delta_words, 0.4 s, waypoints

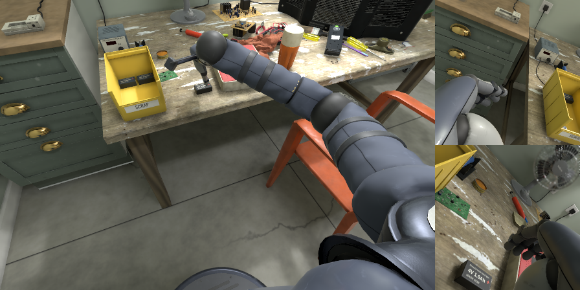R -52 387 625, 6 94 33, -34 -29 89, 69, tips 15 5 124, 21 89 126, 4 89 125, -12 90 122, -28 92 108. L -443 259 281, 60 57 56, 72 -8 -69, 96, tips 15 12 123, 21 -106 124, 4 -106 125, -13 -107 122, -28 -104 102. Camera 486, 0 78 63, 100 0 0

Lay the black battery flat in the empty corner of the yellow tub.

R left 21 down 53 away 33 tipnear 15 tipright 6 open 1t500499500i500500500m500499500r500501500l500500500 L right 0
